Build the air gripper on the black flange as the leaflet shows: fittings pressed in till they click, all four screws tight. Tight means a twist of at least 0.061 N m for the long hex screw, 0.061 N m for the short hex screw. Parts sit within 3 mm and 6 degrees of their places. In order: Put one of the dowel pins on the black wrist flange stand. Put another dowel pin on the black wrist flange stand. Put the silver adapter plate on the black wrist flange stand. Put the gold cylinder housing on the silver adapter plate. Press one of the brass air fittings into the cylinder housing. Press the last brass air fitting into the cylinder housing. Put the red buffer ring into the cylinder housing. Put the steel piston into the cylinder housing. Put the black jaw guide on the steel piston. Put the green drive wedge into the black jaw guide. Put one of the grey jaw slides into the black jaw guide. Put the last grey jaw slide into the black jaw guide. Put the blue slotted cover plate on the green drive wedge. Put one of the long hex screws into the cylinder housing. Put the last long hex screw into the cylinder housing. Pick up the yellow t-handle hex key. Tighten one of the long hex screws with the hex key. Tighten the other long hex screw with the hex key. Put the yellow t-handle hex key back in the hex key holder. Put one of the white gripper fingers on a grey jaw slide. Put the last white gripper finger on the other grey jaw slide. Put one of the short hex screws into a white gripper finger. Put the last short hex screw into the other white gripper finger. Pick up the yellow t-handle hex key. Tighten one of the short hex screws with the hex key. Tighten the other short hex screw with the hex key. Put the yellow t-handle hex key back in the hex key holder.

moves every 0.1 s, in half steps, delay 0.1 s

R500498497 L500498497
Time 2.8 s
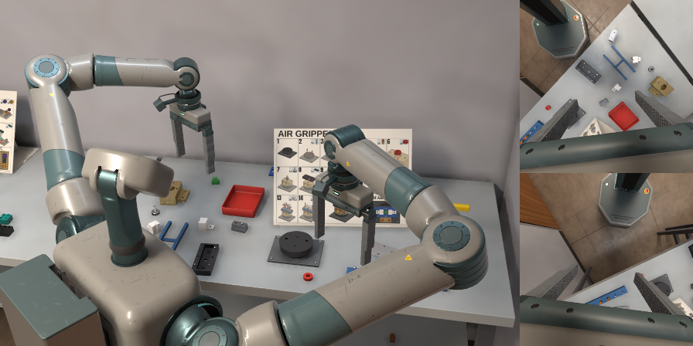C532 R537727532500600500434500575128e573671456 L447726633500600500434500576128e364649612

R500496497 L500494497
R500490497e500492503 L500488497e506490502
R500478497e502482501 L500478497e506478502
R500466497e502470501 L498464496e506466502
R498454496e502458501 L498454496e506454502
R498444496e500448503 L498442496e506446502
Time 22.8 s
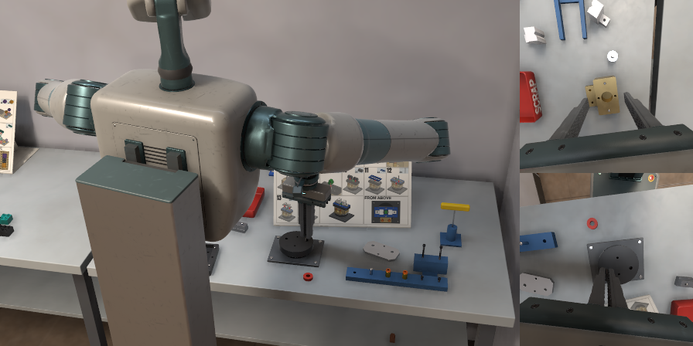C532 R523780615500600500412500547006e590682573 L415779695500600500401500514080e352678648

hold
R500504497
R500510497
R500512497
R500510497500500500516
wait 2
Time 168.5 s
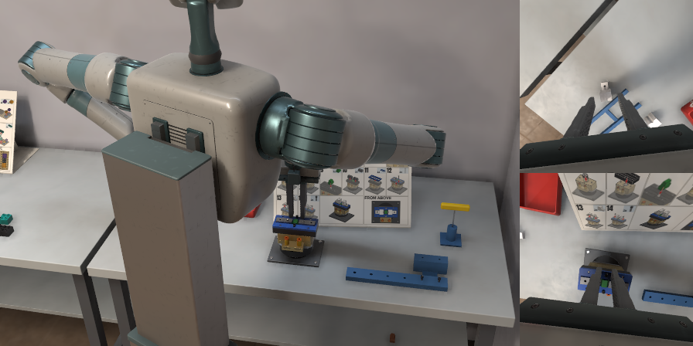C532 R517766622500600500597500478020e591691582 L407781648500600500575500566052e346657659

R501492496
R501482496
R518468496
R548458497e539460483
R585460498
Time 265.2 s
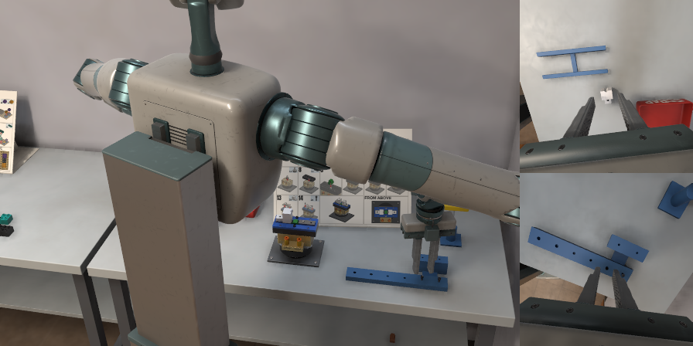C532 R597782575500600500600500504028e621678502 L445781649501600500518500598052e374676676

hold
hold
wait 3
L501500498
hold
hold
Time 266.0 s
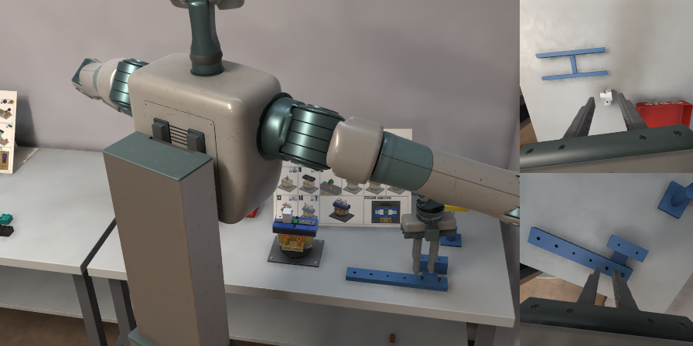C532 R597782575500600500600500504028e621678502 L445781649500600500518500598052e374677676

hold
L498506499
L497516498e510504503
L497532498
L497544498
R498498499 L497544498
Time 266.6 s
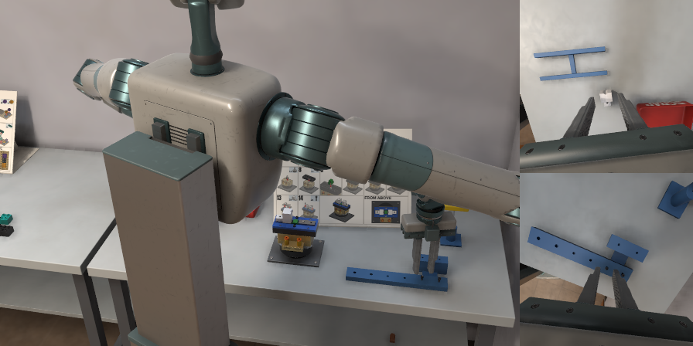C532 R597782575500600500600500504028e621678502 L445784649500600500518500598052e375678677

L498536499
hold
L500510497
hold
L498500499500500500460
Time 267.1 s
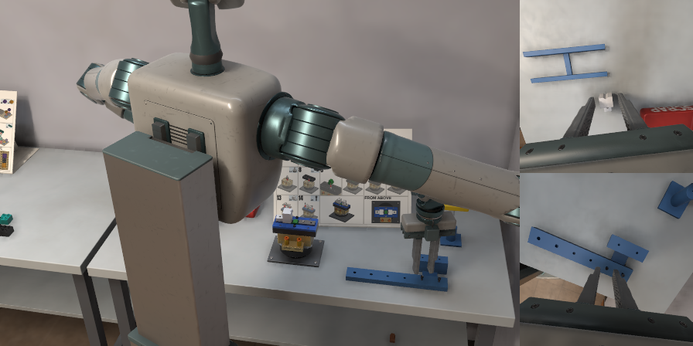C532 R597782575500600500600500504028e621678502 L445790649500600500518500598052e376681676

L498498499500500500460
L498498499500500500466
hold
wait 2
R498510499 L498494499
R498524499 L498484499
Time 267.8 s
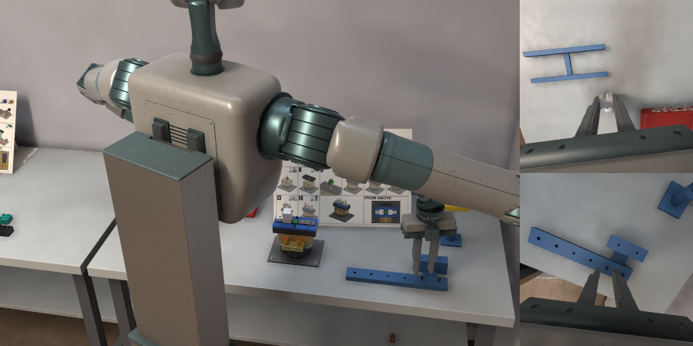C532 R597782575500600500600500504028e621678502 L445790649500600500518500598027e376681676

R498534499 L500454500
R498536499 L500422500
R500526497 L501390498500502500500
L501370498
L506360502e480430510
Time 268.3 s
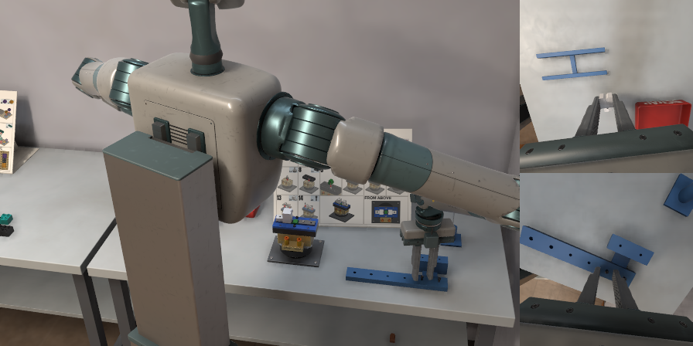C532 R597788575500600500600500504028e620681503 L445775649501600500518500598027e372673676

L516358512
R498500499 L538370530499502502500
L561388548
L583418566
L601444575
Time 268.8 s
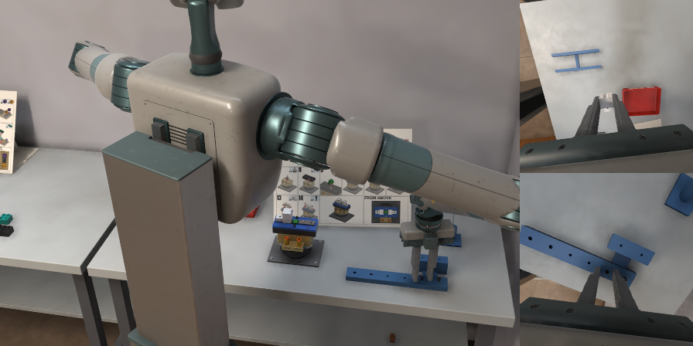C532 R597789575500600500600500504028e620681503 L453751656500600500519500598027e375662681

L616464569500502500500
L624474549e618494547
L617478500
L605480451
L581484404
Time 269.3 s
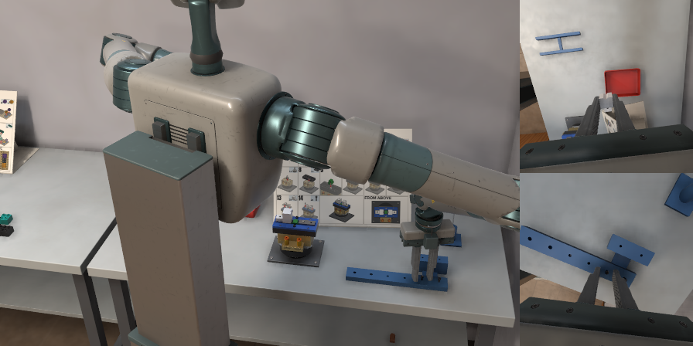C532 R597789575500600500600500504028e620681503 L476746663500600499520501598027e397662689

L562486376501502498500
L551486364
L554488364
L566488371
L581488381500502500500e671528487
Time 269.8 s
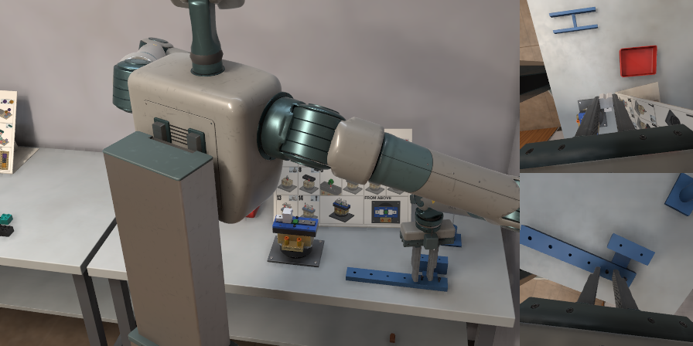C532 R597789575500600500600500504028e620681503 L489743638500600500520500598027e423669691

L599488394e675520478
L612490407
L617498419498502499500
L618514428
L601548442
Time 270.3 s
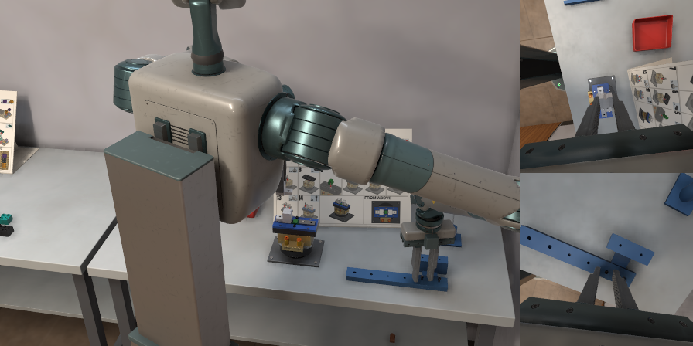C532 R598789575500600500600500504028e620681503 L510743620499600500522500598027e457673685

L577578457
L545586475
L521574486
L505548497
hold
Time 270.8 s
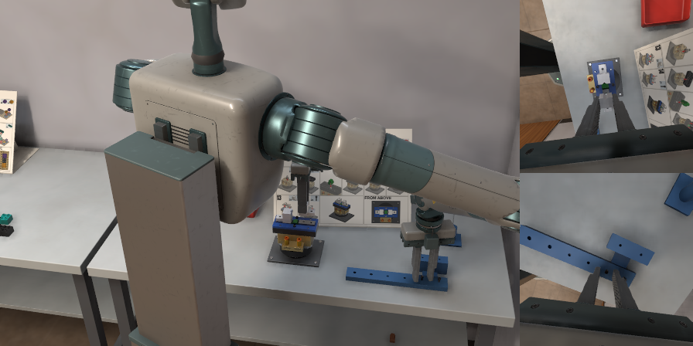C532 R598789575500600500600500504028e620681503 L521757614500600500522500598027e465683678

hold
hold
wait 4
L496498499
L494498501
hold
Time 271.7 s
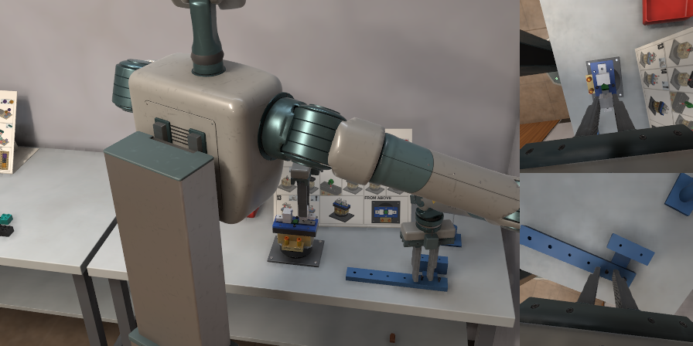C532 R598789575500600500600500504028e620681503 L521758614500600500522500598027e465684678

hold
hold
hold
R498498499500500500472 L496508499500502500500
L495518496500504500500
L495522496
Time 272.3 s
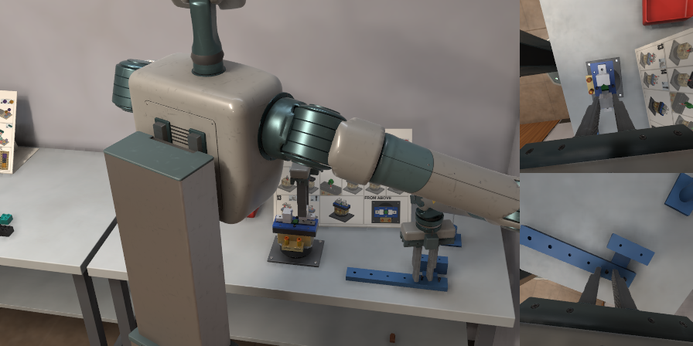C532 R598789575500600500600500504007e620681503 L521759614500600500522500597027e465684678

L497518498
L497512500
L497506500
hold
hold
